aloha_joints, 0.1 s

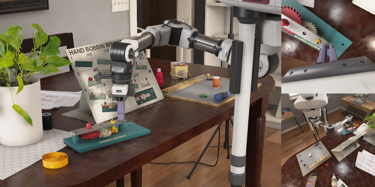R joints -33 103 -91 101 -79 86 70, 304 511 70, 3 2 -100, 89 -45 2, 10. Torso joints 660. Base. Camera -1139 999 583, 90 -35 -27, -37 -93 -1
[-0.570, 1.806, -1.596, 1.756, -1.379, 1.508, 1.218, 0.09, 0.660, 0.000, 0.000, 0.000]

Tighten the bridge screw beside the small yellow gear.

[-0.573, 1.837, -1.621, 1.754, -1.351, 1.482, 1.670, 0.00, 0.660, 0.000, 0.000, 0.000]
